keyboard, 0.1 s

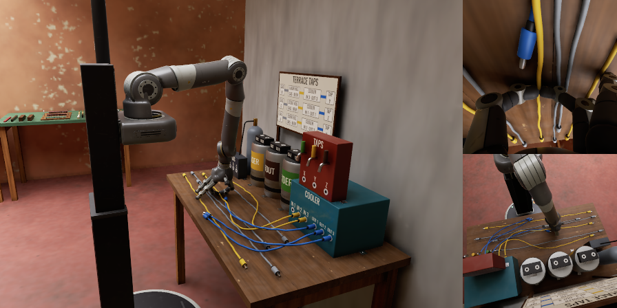R -56 691 1616, -15 97 21, -96 -9 -25, 0, tips 0 -13 157, 30 116 165, 0 8 159, -30 109 169. Base. Camera 696, 0 28 96, 100 -2 0

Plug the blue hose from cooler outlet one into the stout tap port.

> index 0 -1 1 ring 0 -2 1
